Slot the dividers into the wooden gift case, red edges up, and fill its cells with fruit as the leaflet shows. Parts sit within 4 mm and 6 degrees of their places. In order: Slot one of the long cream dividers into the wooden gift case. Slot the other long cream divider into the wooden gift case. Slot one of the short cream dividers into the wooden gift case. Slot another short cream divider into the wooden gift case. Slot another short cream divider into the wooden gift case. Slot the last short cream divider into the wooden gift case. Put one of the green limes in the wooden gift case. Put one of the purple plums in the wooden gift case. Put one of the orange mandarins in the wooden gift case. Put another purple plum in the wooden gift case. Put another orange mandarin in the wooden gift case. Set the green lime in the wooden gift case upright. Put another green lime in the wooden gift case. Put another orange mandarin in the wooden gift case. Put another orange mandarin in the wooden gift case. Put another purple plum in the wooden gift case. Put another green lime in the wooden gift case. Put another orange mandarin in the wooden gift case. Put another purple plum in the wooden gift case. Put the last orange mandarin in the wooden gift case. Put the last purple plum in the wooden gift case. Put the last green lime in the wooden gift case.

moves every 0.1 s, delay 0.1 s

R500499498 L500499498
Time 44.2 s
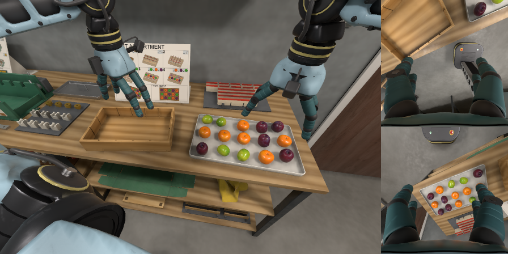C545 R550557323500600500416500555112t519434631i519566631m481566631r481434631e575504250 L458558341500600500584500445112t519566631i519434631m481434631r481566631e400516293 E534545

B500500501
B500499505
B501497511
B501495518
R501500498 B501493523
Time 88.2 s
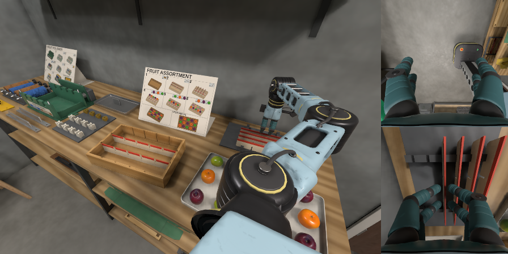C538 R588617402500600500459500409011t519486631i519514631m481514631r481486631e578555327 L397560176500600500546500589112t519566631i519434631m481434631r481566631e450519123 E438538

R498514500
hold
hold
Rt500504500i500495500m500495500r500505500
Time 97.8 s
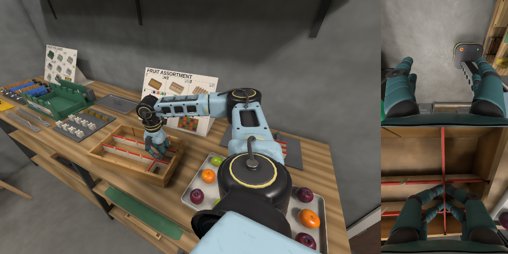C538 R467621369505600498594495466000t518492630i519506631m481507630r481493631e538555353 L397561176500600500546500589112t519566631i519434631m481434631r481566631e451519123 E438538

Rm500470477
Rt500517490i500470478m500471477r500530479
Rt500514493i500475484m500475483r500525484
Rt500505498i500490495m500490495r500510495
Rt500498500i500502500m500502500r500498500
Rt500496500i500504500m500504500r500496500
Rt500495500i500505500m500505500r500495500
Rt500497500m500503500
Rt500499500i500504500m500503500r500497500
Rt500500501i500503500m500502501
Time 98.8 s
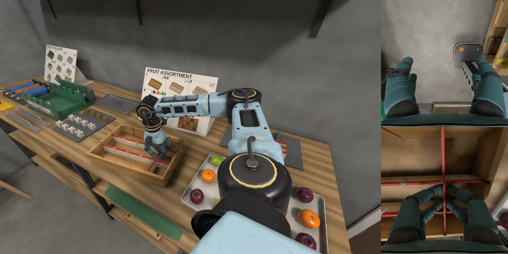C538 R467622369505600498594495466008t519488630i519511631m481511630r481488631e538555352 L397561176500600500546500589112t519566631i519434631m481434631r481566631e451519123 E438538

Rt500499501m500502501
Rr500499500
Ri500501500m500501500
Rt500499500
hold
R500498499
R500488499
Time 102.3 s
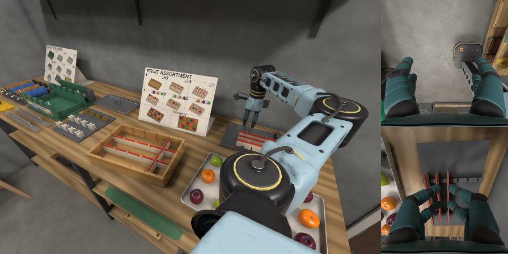C538 R570606401500600499542501591012t519486631i519514631m481514631r481486631e579549326 L397561176500600500546500589112t519566631i519434631m481434631r481566631e450519123 E438538

hold
hold
hold
hold
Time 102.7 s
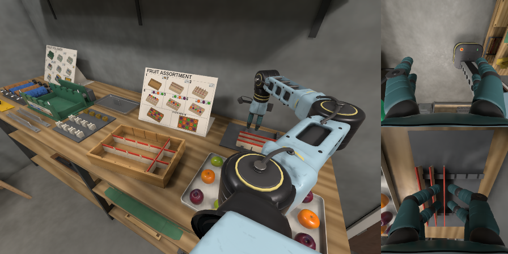C538 R572609402500600500541500591012t519486631i519514631m481514631r481486631e579550326 L397561176500600500546500589112t519566631i519434631m481434631r481566631e450519123 E438538

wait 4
R510504494
R520509489
R530514485501501500500
R533516483
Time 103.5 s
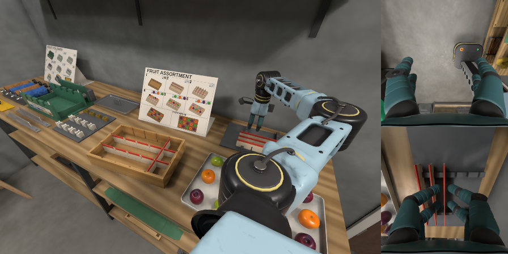C538 R576610400500600500541500591012t519486631i519514631m481514631r481486631e581551323 L397561176500600500546500589112t519566631i519434631m481434631r481566631e451519123 E438538

R528518485
R520520489
R511520494
R505519497e500508501
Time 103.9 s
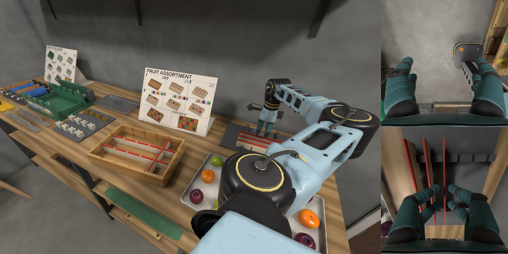C538 R584616396500600501542500591012t519486631i519514631m481514631r481486631e583552320 L397561176500600500546500589112t519566631i519434631m481434631r481566631e450519123 E438538

R502514499e500508499
hold
R500503499
Rt500504500i500496500m500496500r500504500
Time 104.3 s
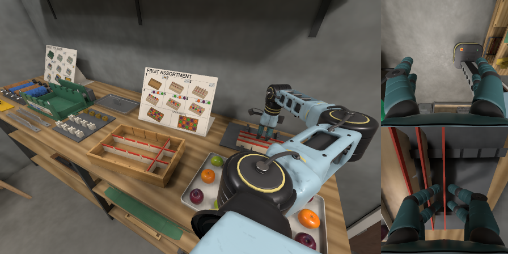C538 R585620396500600500542500591012t519486631i519514631m481514631r481486631e583553320 L397560176500600500546500589112t519566631i519434631m481434631r481566631e450519123 E438538

hold
Rt500504500i500496500m500496500r500504500
Rt500504500i500495500m500496500r500504500
Rt500504500m500496500r500504500
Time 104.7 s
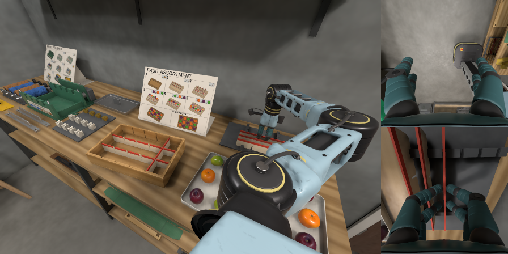C538 R585620396500600500542500591004t518490631i519510631m481510631r481490631e583553320 L397560176500600500546500589112t519566631i519434631m481434631r481566631e450519123 E438538

Rt500504500i500495500m500495500r500504500
Rt500501500i500499500m500499500r500501500
Rt500508496i500487494m500487494r500513494
Rt500516491i500475485m500475485r500524485
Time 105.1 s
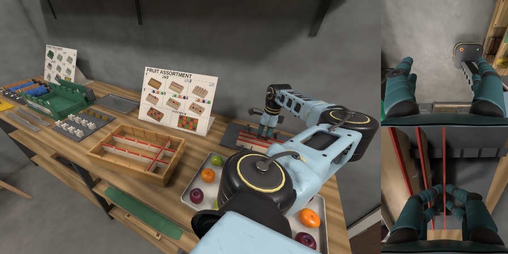C538 R585620396500600500542499591000t518492631i519508631m481508631r481492631e583553320 L397560176500600500546500589112t519566631i519434631m481434631r481566631e450519123 E438538

Rt500521486i500468477m500468477r500532478
Rt500520488i500469478m500469478r500530479
hold
hold
R500489499
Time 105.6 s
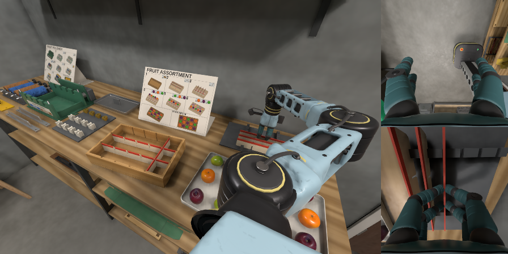C538 R585620396500600500542499591000t518494630i519506630m481506630r481494630e583553320 L397560176500600500546500589112t519566631i519434631m481434631r481566631e450519123 E438538

R500478499
R500463499
R498453499
R490450498500503500500
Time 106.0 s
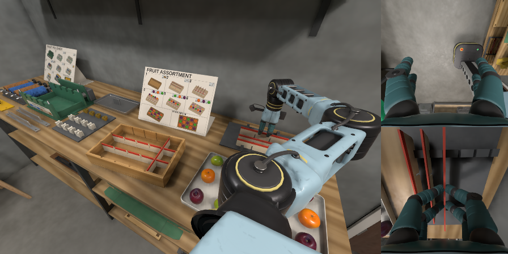C538 R585611396500600501542499591000t518494630i519506630m481506630r481494630e583550319 L397560176500600500546500589112t519566631i519434631m481434631r481566631e450519123 E438538

R478453496500507500500e501486498
R460466494499513500500e501492496
R444480491499519500500
R433492489499523500500
